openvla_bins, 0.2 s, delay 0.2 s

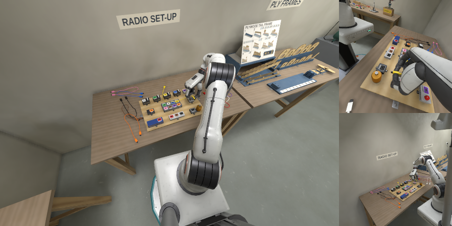R 185 -103 877, 10 83 55, -95 25 -20, 0, tips 24 55 154, 27 78 156, 9 63 90, -14 61 79, -31 59 72. Base. Camera 715, 0 -58 -81

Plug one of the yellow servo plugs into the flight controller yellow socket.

129 129 129 128 128 128 0 128 128 128 128 128 128 128 128 128 128 128 128 128 128 128 128 128 128
